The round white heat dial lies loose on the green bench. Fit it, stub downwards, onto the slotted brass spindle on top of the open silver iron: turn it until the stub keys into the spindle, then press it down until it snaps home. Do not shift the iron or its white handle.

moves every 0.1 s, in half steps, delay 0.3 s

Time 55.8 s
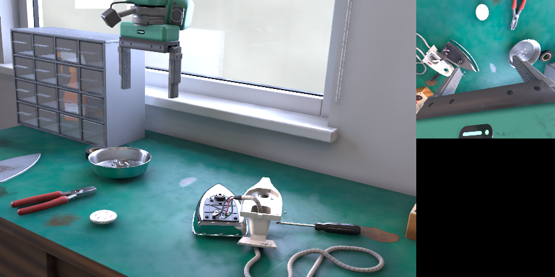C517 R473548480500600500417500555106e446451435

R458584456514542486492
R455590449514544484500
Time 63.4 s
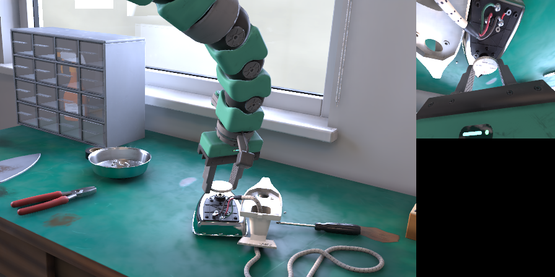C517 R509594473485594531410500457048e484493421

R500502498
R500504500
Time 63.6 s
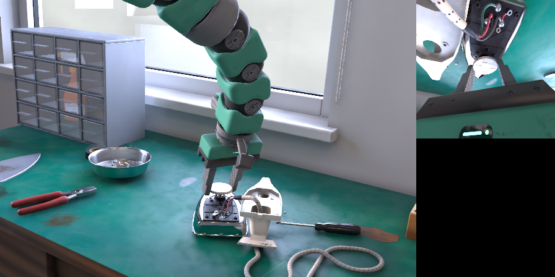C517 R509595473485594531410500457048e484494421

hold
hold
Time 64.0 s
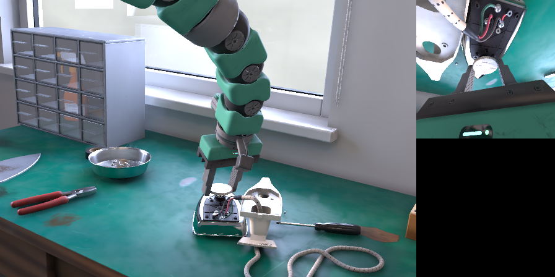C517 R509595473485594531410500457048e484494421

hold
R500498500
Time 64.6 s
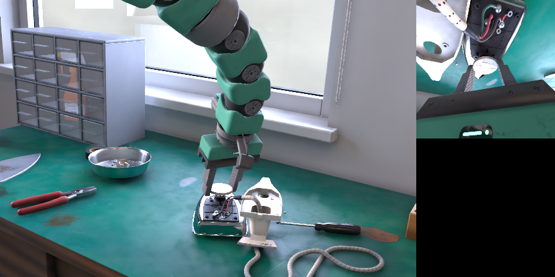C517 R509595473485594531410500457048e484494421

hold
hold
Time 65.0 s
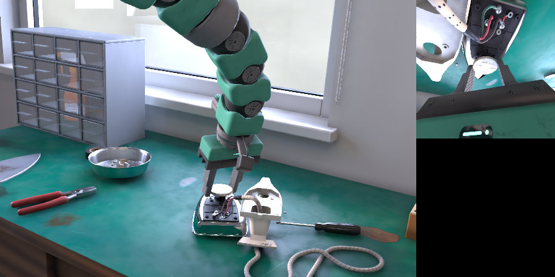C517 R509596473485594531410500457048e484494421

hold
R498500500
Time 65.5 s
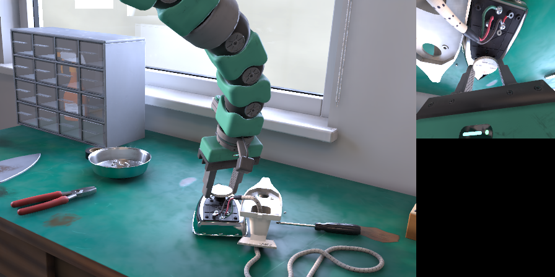C517 R509596473485594531410500457048e484494421

R500512500
R500516500
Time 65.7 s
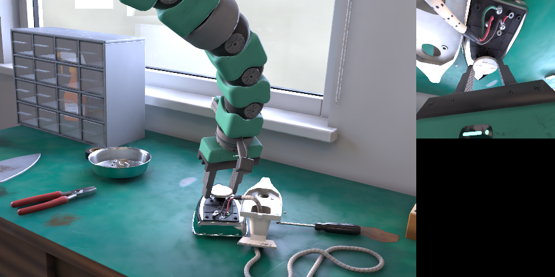C517 R509596473485594531410500457048e484495422

hold
hold
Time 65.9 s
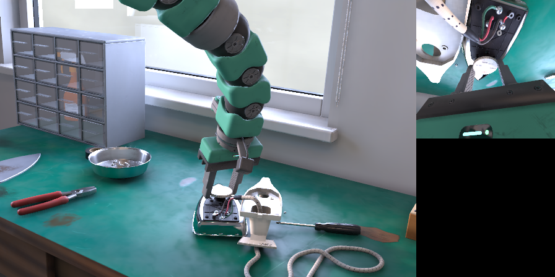C517 R509596473485594531410500457048e484495422

R498508500
R498502500
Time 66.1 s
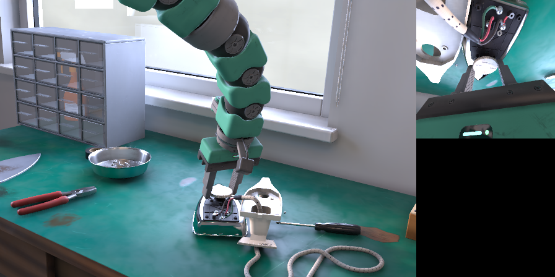C517 R509596473485594531410500457048e484495422

R498498500
R498496500
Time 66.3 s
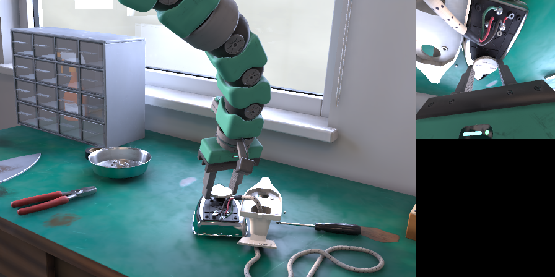C517 R509596473485594531410500457048e484495422

hold
hold
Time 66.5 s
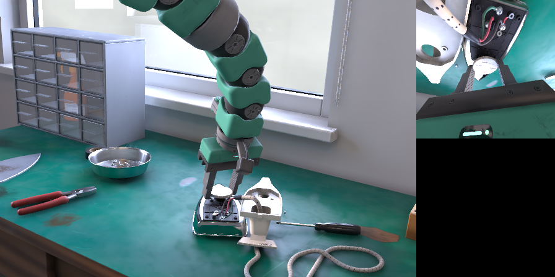C517 R509596473485594531410500457048e484495422

R498496500500500500516
hold
hold
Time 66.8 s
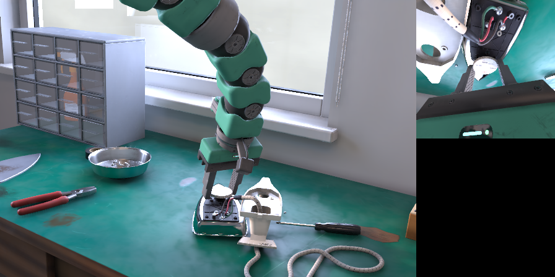C517 R509596473485594531410500457048e484495422

hold
hold
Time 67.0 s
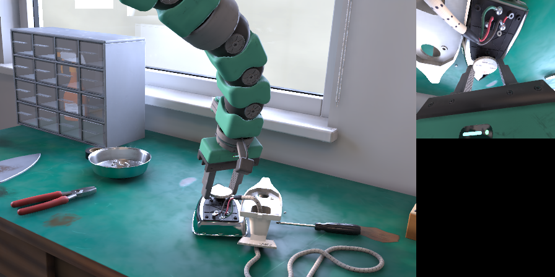C517 R509596473485594531410500457064e484495422

hold
R500482498
R500466498
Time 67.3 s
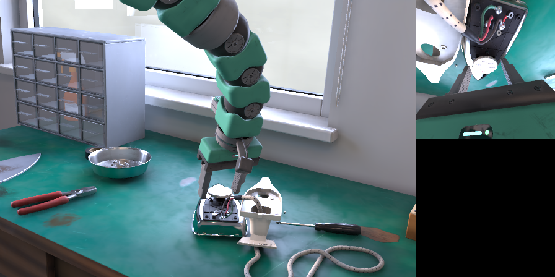C517 R509596473485594531410500457064e484495422

R501446496
R503432492500500500504
R506420485
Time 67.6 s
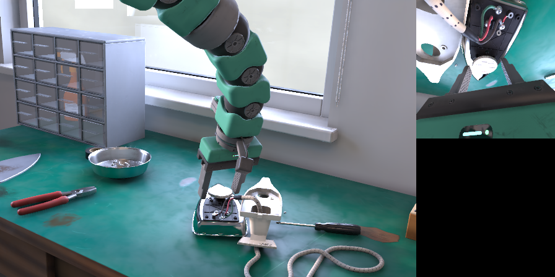C517 R509595473485594531410500457064e484494421

R507416481500500500507
R507422479
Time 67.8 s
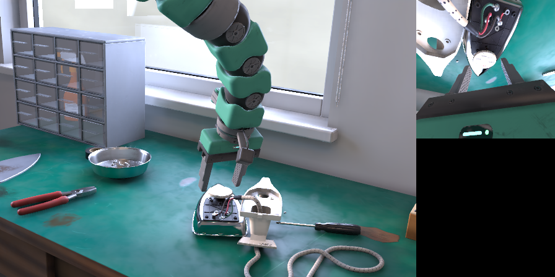C517 R509591473486594531410500457064e484490420

R509430481
R506444485
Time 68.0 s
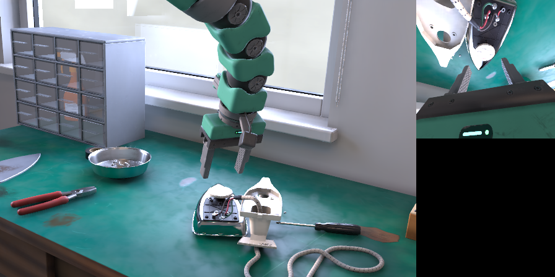C517 R510582471486594531410501457068e483484417

R501462490
R501480494
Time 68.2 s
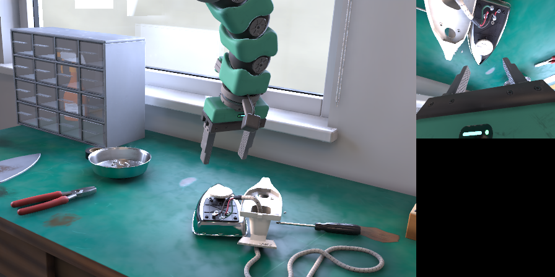C517 R511574469486594531410501457071e483479414

hold
hold
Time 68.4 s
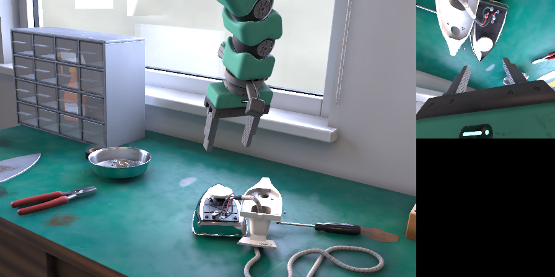C517 R512568468486594531410501457071e482475412

hold
hold
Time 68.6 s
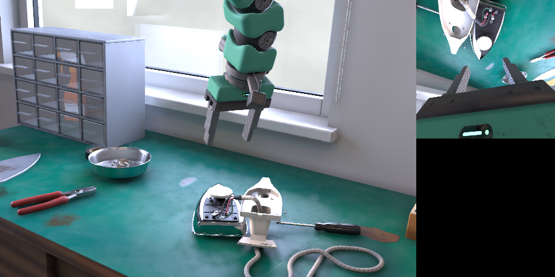C517 R512566467486594531410501457071e482473411

hold
hold
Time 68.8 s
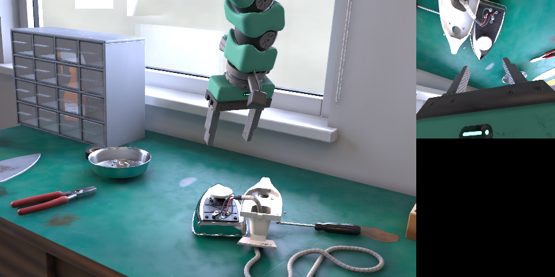C517 R512566467486594531410500457071e482474411

hold
hold
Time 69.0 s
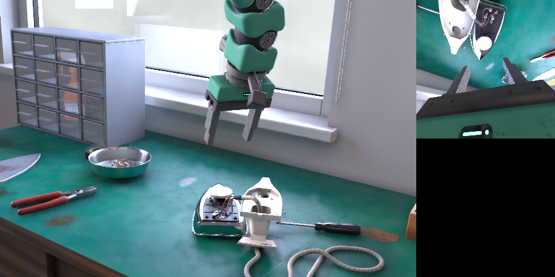C517 R512566467486594531410500457071e482474411

hold
hold
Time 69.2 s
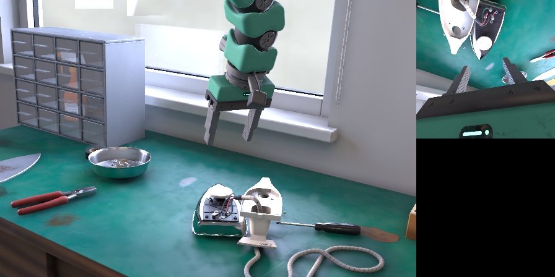C517 R512566467486594531410500457071e482474411

hold
hold
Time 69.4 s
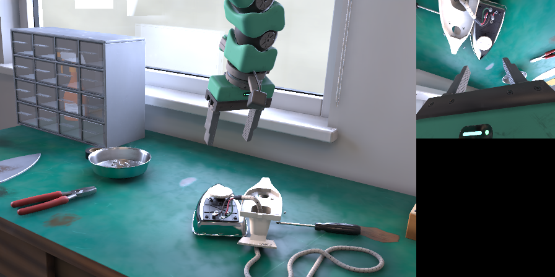C517 R512566467486594531410500457071e482474411

done
